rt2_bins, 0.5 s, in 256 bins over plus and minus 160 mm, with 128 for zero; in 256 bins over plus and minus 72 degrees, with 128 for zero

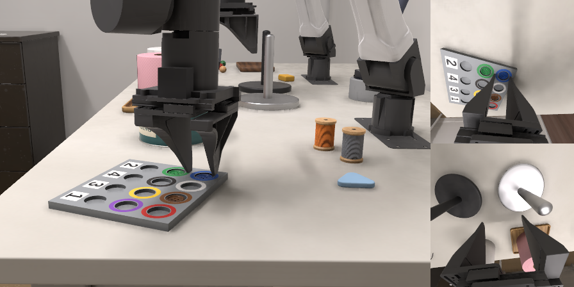R 271 16 114, -2 1 -100, -2 100 2, 75. L 360 544 23, 2 6 -100, -96 28 0, 28. Camera 341 1063 193, 1 -96 -27, -100 -1 1

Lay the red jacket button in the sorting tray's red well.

0 128 128 128 128 128 128 0 141 75 173 121 130 142 161
